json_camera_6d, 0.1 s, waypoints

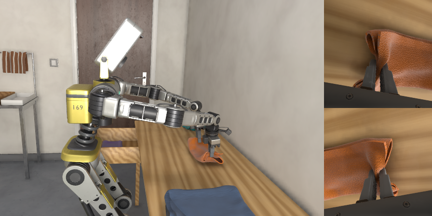R 259 242 1289, 5 91 42, 19 40 -90, 8. L 224 196 1477, 11 99 11, 17 9 -98, 10. Base. Camera 1363, 5 -97 -24
{"right": {"position": [0.259, 0.242, 1.289], "rotation": [0.981, -0.124, 0.151, 0.188, 0.400, -0.897], "gripper": 0.008}, "left": {"position": [0.224, 0.196, 1.477], "rotation": [0.980, -0.123, 0.156, 0.168, 0.088, -0.982], "gripper": 0.010}, "base": [0.000, 0.000, 0.000]}

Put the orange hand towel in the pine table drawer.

{"right": {"position": [0.245, 0.221, 1.280], "rotation": [0.991, -0.100, 0.091, 0.124, 0.396, -0.910], "gripper": 0.006}, "left": {"position": [0.223, 0.174, 1.469], "rotation": [0.992, -0.093, 0.086, 0.095, 0.092, -0.991], "gripper": 0.006}, "base": [0.000, 0.000, -0.001]}
